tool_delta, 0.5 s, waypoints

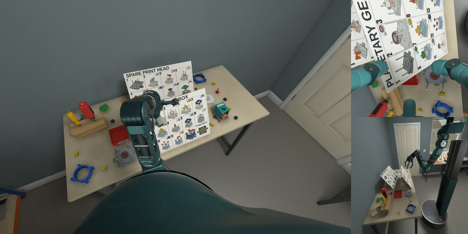R -103 534 378, -10 95 31, -35 26 -90, 66, tips 0 -41 152, 36 21 152, -36 21 152. Base. Camera 873, 0 82 57, 100 0 0

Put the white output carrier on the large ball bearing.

R498498502500500500501t500500500i500500500m500500500 B591506571
